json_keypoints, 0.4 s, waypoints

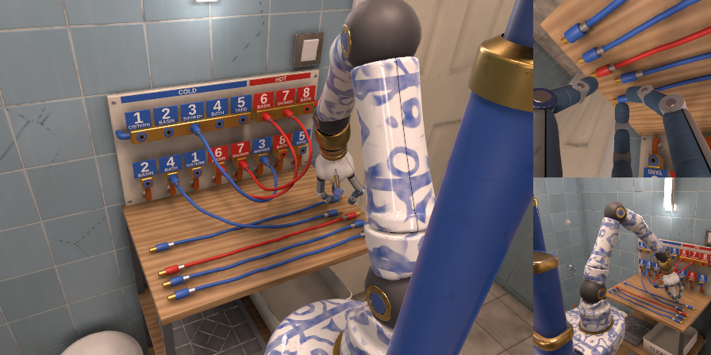R 447 -220 88, 11 -31 -95, 89 45 -4, 28, tips 0 -39 146, 12 7 147, -12 7 147. Base. Camera -172 389 675, 70 -46 -54, -52 -85 4
{"arm": {"points": [433.1, -183.2, 201.5, 425.2, -230.7, 88.9, 468.4, -208.9, 87.1], "thumb": [0.0, -39.3, 146.4], "index": [11.7, 6.7, 146.7], "middle": [-12.0, 6.8, 146.9]}, "base": [0.0, 0.0, 0.000]}

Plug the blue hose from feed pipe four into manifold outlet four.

{"arm": {"points": [471.2, -181.5, 177.7, 460.8, -229.4, 65.5, 506.2, -210.9, 64.1], "thumb": [0.0, -39.5, 146.4], "index": [11.8, 6.5, 147.2], "middle": [-12.1, 6.9, 146.9]}, "base": [-0.1, 0.0, 0.000]}
